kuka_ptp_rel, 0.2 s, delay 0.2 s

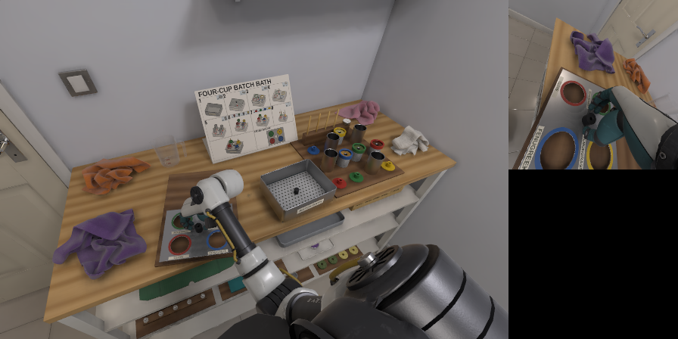R joints 15 0 99 25 -86 -41, 486 -153 43, 0 0 -100, 70 71 0, 35, tips 15 23 124, 23 73 125, 6 73 125, -10 40 65, -21 39 59. Torso joints 450. Base. Head -37 45. Camera 57 -52 695, 57 -43 -70, -60 -80 0

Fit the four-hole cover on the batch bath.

PTP_REL {A1 0.02, A2 -0.08, A3 -0.10, A4 -0.07, A5 0.06, A6 -0.04}
GRIP(30.0)
